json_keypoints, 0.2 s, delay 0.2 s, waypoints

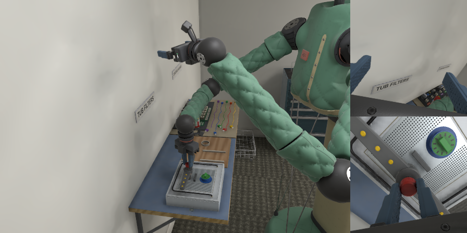R 740 17 136, -1 0 -100, -62 79 0, 24. L 782 117 697, 38 -92 -7, -91 -39 13, 110. Camera 935 1117 884, -12 -90 -41, -98 16 -7
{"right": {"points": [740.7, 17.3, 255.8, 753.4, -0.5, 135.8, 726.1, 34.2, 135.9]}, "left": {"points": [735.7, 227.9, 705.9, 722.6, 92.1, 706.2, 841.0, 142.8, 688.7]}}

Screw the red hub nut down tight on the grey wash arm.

{"right": {"points": [741.5, 19.5, 253.3, 747.2, 11.4, 133.3, 734.7, 27.3, 133.4]}, "left": {"points": [735.5, 226.9, 706.3, 722.5, 91.1, 706.4, 840.9, 141.9, 689.1]}}
